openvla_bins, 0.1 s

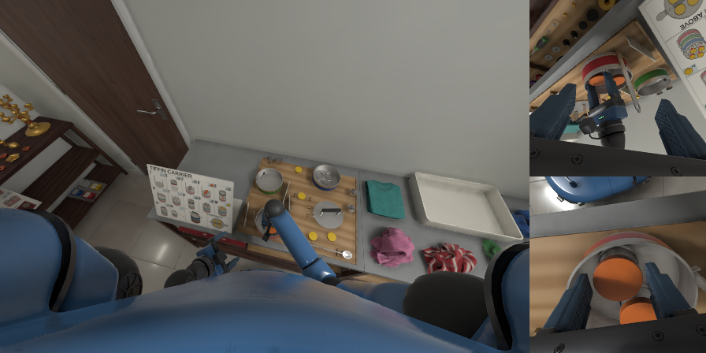R 36 243 855, 0 55 84, -98 -15 10, 64. L -134 263 661, 36 -7 93, -47 -88 12, 94. Base. Camera 918, 0 -55 -84

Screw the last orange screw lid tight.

128 128 127 128 109 100 92 128 128 128 128 128 128 255 128 128 128
